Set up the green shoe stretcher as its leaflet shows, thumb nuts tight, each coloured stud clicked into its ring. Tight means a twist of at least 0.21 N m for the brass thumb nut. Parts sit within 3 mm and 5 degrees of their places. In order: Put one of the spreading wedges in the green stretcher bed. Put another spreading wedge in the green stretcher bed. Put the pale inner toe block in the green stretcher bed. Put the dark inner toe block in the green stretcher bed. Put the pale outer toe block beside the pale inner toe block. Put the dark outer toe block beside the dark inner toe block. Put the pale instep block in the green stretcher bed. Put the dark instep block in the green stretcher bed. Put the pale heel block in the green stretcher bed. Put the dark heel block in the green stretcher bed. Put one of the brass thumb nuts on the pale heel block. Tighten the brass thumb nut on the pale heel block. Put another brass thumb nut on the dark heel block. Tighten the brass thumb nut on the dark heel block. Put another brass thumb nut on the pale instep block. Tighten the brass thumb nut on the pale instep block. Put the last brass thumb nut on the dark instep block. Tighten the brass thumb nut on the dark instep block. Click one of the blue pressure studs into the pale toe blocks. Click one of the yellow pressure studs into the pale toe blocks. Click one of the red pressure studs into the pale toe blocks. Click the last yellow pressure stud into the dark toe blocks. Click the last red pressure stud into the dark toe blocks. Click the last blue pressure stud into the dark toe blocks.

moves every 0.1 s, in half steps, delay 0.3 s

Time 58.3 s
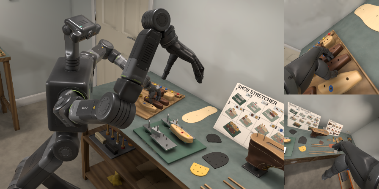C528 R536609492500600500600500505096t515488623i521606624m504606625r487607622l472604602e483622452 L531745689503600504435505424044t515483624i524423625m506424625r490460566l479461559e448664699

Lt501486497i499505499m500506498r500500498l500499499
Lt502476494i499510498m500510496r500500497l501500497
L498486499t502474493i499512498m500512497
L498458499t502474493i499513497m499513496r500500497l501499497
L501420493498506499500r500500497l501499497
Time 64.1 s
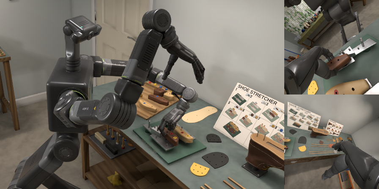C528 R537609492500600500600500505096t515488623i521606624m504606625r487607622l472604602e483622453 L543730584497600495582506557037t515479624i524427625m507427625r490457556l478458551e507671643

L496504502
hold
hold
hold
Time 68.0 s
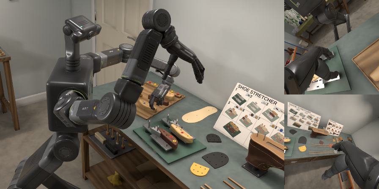C528 R536609492500600500600500505096t515488623i521606624m504606625r487607622l472604602e483622453 L530722639505600503572494569052t515487624i524420625m507420625r490460566l479460559e482662682

L470536617505490497500e447506527
L477552589506492499500
L487558554
L494546523503498500500
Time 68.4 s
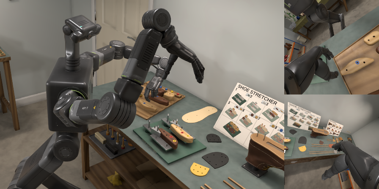C528 R536609492500600500600500505096t515488623i521606624m504606625r487607622l472604602e483622453 L523726669508599507566489574052t515487624i524420625m507420625r490460566l479460559e465662693

L498524506
hold
hold
hold
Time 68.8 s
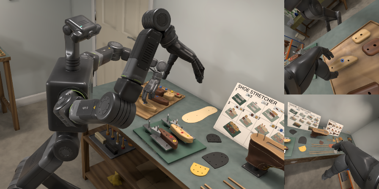C528 R536609493500600500600500505096t515488623i521606624m504606625r487607622l472604602e483622452 L521735676508599509565488575052t515487624i524420625m507420625r490460566l479460559e463664694

hold
hold
L500498497
L501498496
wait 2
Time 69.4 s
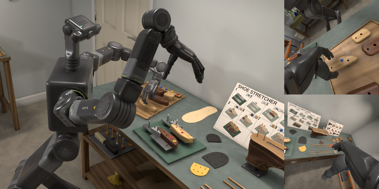C528 R536609492500600500600500505096t515488623i521606624m504606625r487607622l472604602e483622453 L521735676508599510565487575052t515487624i524420625m507420625r490460566l479460559e463664694

hold
L491504505
L484512510
L480522512
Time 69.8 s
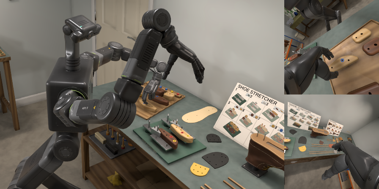C528 R536609492500600500600500505096t515488623i521606624m504606625r487607622l472604602e483622453 L521735676508599510565487575052t515487624i524420625m507420625r490460566l479460559e464664694

L484528510
L489530507
L495528503
L498526499
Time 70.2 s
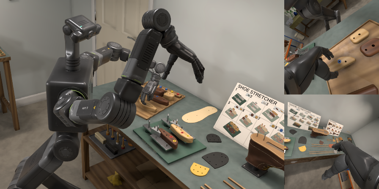C528 R536609492500600500600500505096t515488623i521606624m504606625r487607622l472604602e483622453 L519739678508599510565487575052t515487624i524420625m507420625r490460566l479460559e462665694

L500518497
L500510497
L498502499
hold
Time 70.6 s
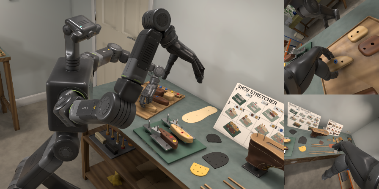C528 R536609492500600500600500505096t515488623i521606624m504606625r487607622l472604602e483622453 L518744679508599510565487575052t515487624i524420625m507420625r490460566l479460559e462667694

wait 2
Lt500495500i500505500m500505500
hold
Lt500495500i500505500m500505500
Lt500496500i500505500m500505500
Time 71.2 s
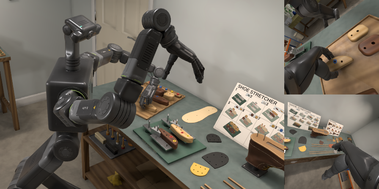C528 R536609492500600500600500505096t515488623i521606624m504606625r487607622l472604602e483622453 L518745679508599510565487575052t515487624i524420625m507420625r490460566l479460559e462668694

Lt500501500i500501500m500501500
Lt501491499i499504500m500504499r500500499
Lt501480496i499508498m499508497r500500497l500500497
Lt502473493i499512497m499512496
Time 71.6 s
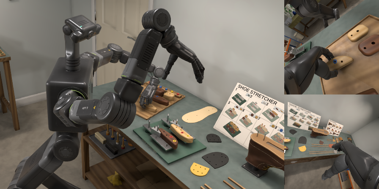C528 R536609492500600500600500505096t515488623i521606624m504606625r487607622l472604602e483622453 L518745679508599510565487575042t515483625i524426626m507425626r490460566l479460559e462668694

L498482499r500500497
L500454497t502474493i499514497m500513496r500500497l501499498
L505418491500492500500m500514496l501499498
L509390482500482500500r500500497l501499498e485464509
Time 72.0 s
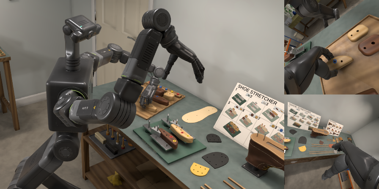C528 R536609493500600500600500505096t515488623i521606624m504606625r487607622l472604602e483622453 L518745679508599510565487575039t515480624i524426625m506426625r490460563l479460556e462668694

L519382467500466500500l500500498e487462507
L533392450500448500500r500499497l500500498e499468502
L543418434500434500500
L549444427500428500500r500499498l500499498
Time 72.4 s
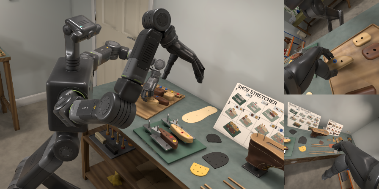C528 R536609493500600500600500505096t515488623i521606624m504606625r487607622l472604602e483622453 L520726675507599510555487582039t515480624i524426625m507426625r490460560l479459554e459661696

L549470427500426500500
L549484427498424499500
L548494428500424497500r500499499
L548498428500424497500e511492496
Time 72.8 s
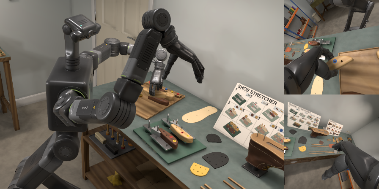C528 R536609492500600500600500505096t515488623i521606624m504606625r487607622l472604602e483622452 L528714664502599513518487597039t515480624i524426625m507426625r490459557l478459552e460659695

L548498428498424499500e523488490
L549498429500424500500
L549498429501426498500
L549498429500424497500
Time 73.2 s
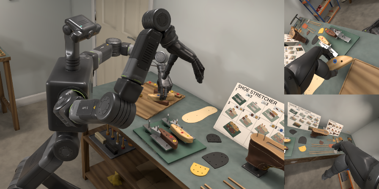C528 R536609492500600500600500505096t515488623i521606624m504606625r487607622l472604602e483622452 L538713650496599512467487594039t515480624i524426625m507426625r490458556l478458551e462658695

L548498428500424497500
L548496428500424497500
L548496428500424497500e566480453
L549498429498424499500e572476443
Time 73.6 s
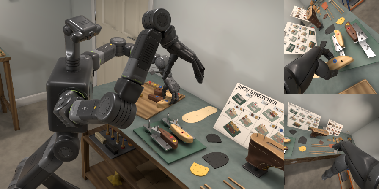C528 R536609492500600500600500505096t515488623i521606624m504606625r487607622l472604602e483622453 L547713636490599508425487565039t515480624i524426625m507426625r490458556l478458551e469656691

L548496431500424500500
L548496431500422500500
L547498430501424498500
L547498430500424497500
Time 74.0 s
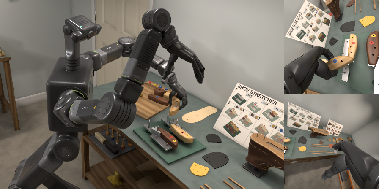C528 R536609492500600500600500505096t515488623i521606624m504606625r487607622l472604602e483622453 L557713621487599502403487520039t515480624i524426625m507426625r490458556l478458551e482652682

L543510434498428499500e566504399
L538534443498436499500e556516402
L527554460500454500500e540528422
L512560482501476498500e521532455
